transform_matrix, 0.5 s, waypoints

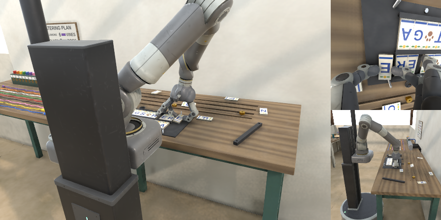R 455 -15 881, 0 20 -98, 0 98 20, 27, tips 0 -27 158, 30 101 174, 0 23 161, -30 99 175. Base. Camera -538 -505 1382, 80 46 -38, 47 -88 -6
matrix: -1.000 0.004 0.001 0.455 0.004 0.979 0.204 -0.015 0.000 0.204 -0.979 0.881; gripper: 0.027; thumb: 0.000 -0.027 0.158; index: 0.030 0.101 0.174; middle: 0.000 0.023 0.161; ring: -0.030 0.099 0.175
base: 0.000 0.000 0.000

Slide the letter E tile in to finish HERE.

matrix: -1.000 0.003 -0.001 0.454 0.003 0.979 0.204 -0.014 0.002 0.204 -0.979 0.875; gripper: 0.012; thumb: 0.000 -0.025 0.157; index: 0.030 0.100 0.174; middle: 0.000 0.020 0.160; ring: -0.030 0.098 0.175
